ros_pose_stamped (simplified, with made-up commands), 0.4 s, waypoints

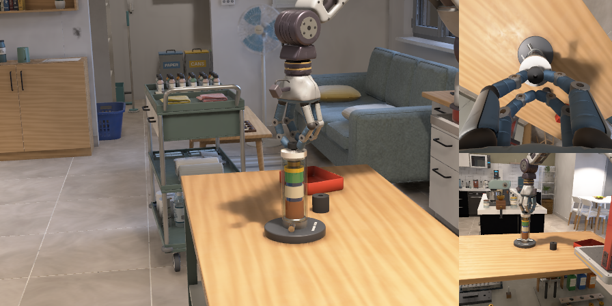R 778 297 214, 0 0 -100, 66 -75 0, 20, tips 19 -18 146, 18 18 146, -18 6 142, -18 -6 142. Camera 1113 1885 572, -11 -97 -23, -99 12 -3
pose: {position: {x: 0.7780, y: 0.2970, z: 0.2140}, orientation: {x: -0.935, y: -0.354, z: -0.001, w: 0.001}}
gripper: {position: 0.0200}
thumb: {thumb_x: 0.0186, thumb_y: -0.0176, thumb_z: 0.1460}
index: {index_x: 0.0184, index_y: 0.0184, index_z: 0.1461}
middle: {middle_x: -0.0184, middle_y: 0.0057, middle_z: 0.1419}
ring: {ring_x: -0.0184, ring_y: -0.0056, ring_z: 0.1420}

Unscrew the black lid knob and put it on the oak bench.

pose: {position: {x: 0.7935, y: 0.2915, z: 0.2142}, orientation: {x: -0.657, y: -0.754, z: -0.001, w: 0.002}}
gripper: {position: 0.0051}
thumb: {thumb_x: 0.0185, thumb_y: -0.0027, thumb_z: 0.1399}
index: {index_x: 0.0184, index_y: -0.0053, index_z: 0.1361}
middle: {middle_x: -0.0184, middle_y: -0.0044, middle_z: 0.1365}
ring: {ring_x: -0.0184, ring_y: 0.0045, ring_z: 0.1366}
